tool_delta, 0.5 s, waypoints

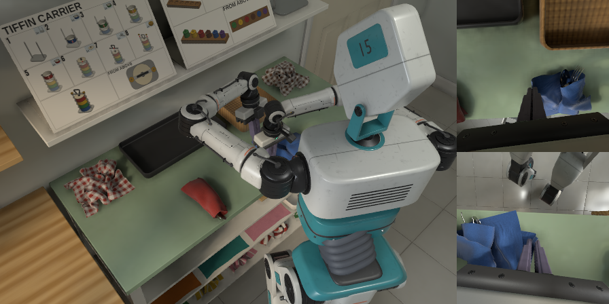R 160 1148 997, 1 100 1, -82 1 -57, 8. L 115 1107 1065, 17 96 -20, 70 3 72, 2. Base. Camera 1942, 0 74 67, 100 0 0

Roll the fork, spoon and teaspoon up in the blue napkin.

R500493475498495494496 L497514487501505500498 B500500500
